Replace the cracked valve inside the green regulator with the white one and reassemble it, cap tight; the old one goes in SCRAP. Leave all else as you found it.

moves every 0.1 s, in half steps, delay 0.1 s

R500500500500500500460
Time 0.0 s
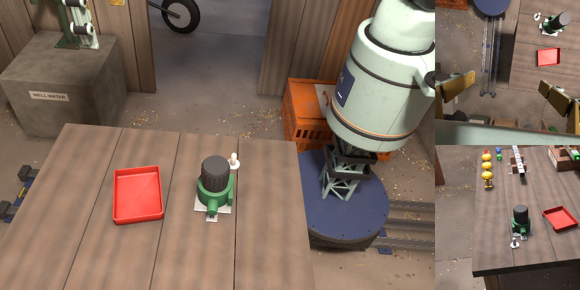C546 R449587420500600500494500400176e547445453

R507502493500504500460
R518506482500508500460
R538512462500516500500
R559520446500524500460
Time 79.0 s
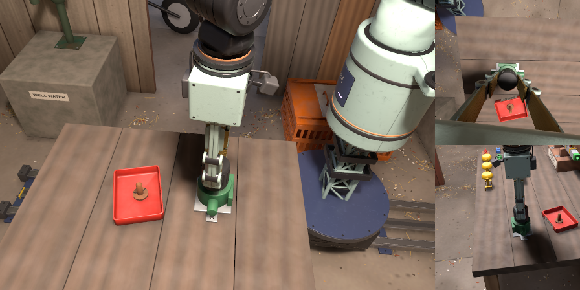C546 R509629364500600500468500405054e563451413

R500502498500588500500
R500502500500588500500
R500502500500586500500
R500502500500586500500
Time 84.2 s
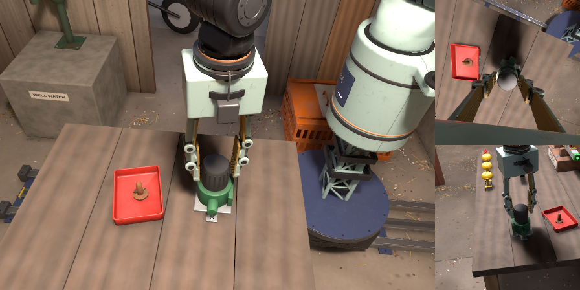C546 R509629364500600500595500532067e563451412

R500500500500442500500
R500500500500474500500
hold
R500500500500500500476
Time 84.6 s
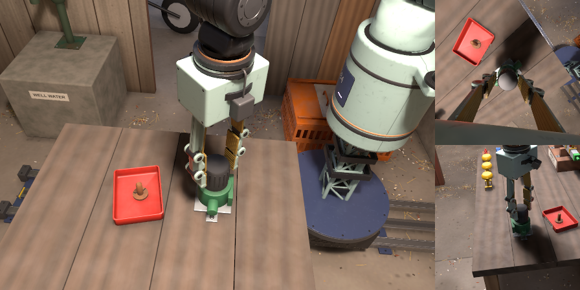C546 R509629364500600500578500562067e563451412

hold
hold
hold
R500500500500504500500
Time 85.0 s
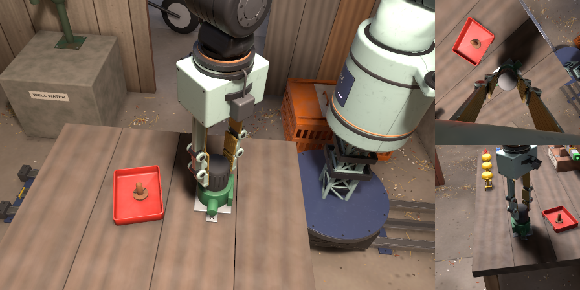C546 R509629364500600500578500562056e563451412

R500500500500528500500
R500500500500562500500
R500500500500582500500
R500500500500586500500
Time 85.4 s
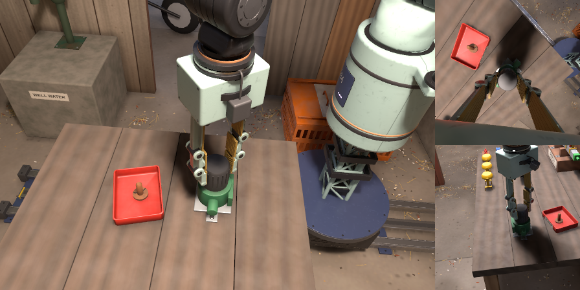C546 R509629364500600500593500538056e563451412

R500500500500586500500
R500500500500588500500
R500500500500588500500
R500500500500586500500
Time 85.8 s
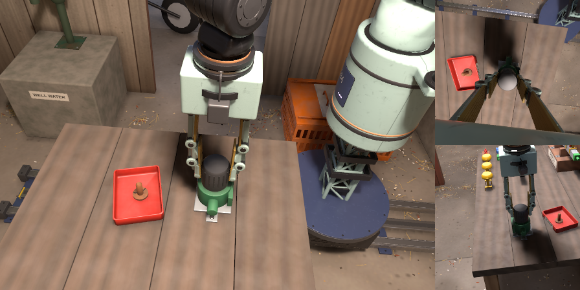C546 R509629364500600500597500477056e563451412

R500502500500586500500
R500502500500586500500
R500502500500586500500
R500502500500586500500
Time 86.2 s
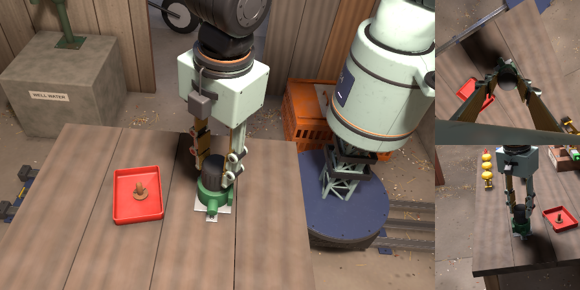C546 R509629364500600500566500425056e563451412

R500502500500588500500
R500502500500588500500
R500502500500586500500
R500502500500586500500
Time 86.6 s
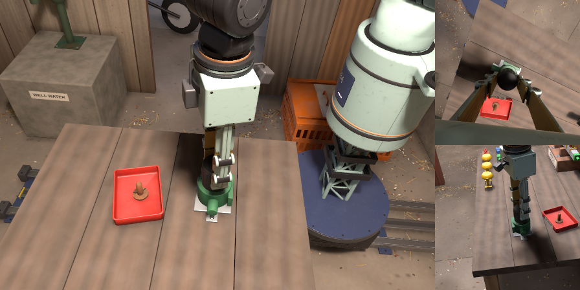C546 R509629364500600500509500400056e563451412

R500502500500586500500
R500502500500586500500
R500502498500586500500
R500500498500588500500
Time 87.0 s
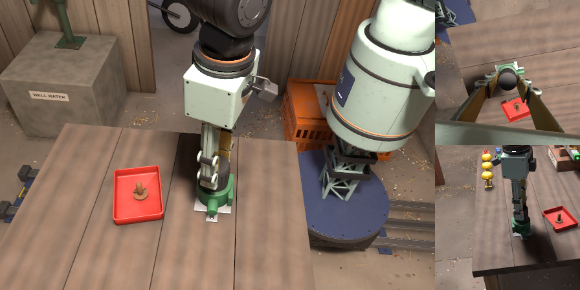C546 R509629364500600500450500414056e563451412

R500500500500588500500
R500500500500586498500
R500500500500586498500
R500500498500586500500
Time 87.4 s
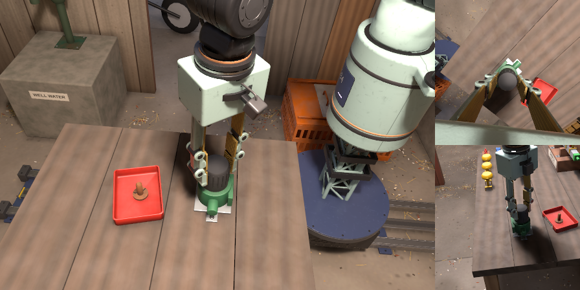C546 R509629364500600500409500459056e563451412

R500500498500588500500
R500500498500586500500
R500500500498586500500
R500500500498586500500
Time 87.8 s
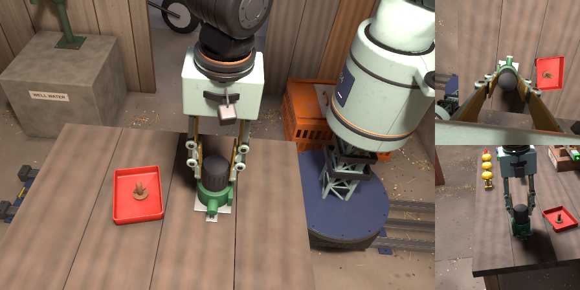C546 R509629364500600500402500520056e563451412

R500500500500578500500
R500500498500546500500
hold
hold
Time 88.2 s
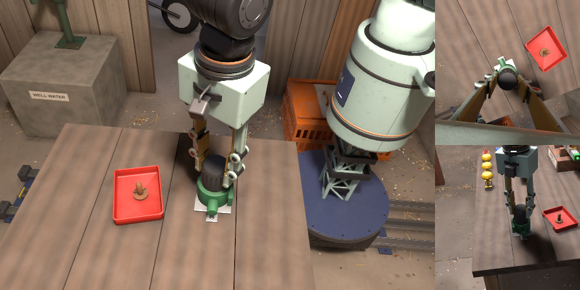C546 R509629364500600500420500560056e563451412

R498500500500500500510
hold
hold
hold
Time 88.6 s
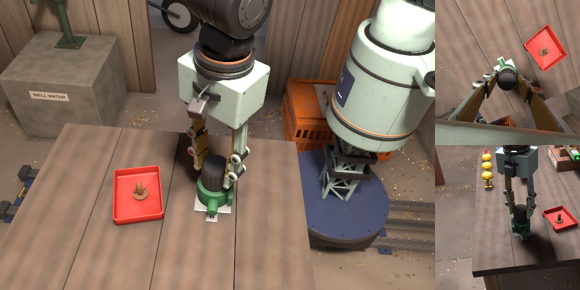C546 R509629364500600500420500560066e563451412

R502500500500498500500
R500500500500474500500
R500500500500442500500
R500500500500420500500
